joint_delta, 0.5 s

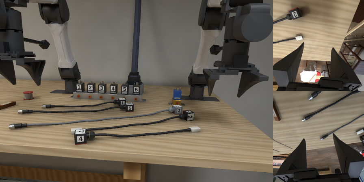R joints 1 22 78 77 89 0, 398 -294 119, 4 1 -100, 0 100 1, 75. L joints 2 27 74 82 92 -2, 398 294 113, -3 3 -100, 8 100 3, 75. Camera 937 87 239, -97 -8 -24, -9 100 3

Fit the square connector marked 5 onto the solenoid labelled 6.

L510492527487500493481
